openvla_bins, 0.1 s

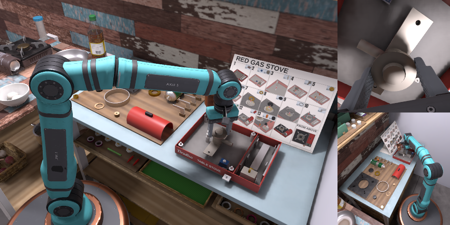R 196 78 1075, 0 77 64, -98 12 -14, 61. Camera 830, 0 -77 -64

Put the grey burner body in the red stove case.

128 131 131 128 127 128 118
